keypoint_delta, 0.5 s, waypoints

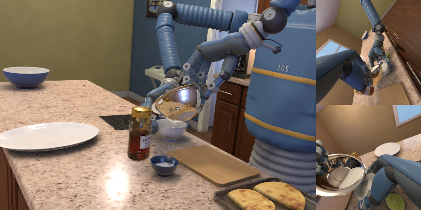R 67 380 1235, 35 56 -75, -91 0 -42, 112, tips 26 -1 198, 42 139 200, 11 135 199, -19 69 90. L 171 224 1141, -34 91 -23, 75 11 -65, 0, tips 27 -60 197, 37 -84 200, 7 -85 199, -22 -97 193. Camera 1352, 2 24 97, 100 -7 0

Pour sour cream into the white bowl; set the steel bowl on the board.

R500500500487499494514499506t501508501i500496500m500495499r500500500 L501499500498500500498500500t500474490i499520491m500508496r500504498
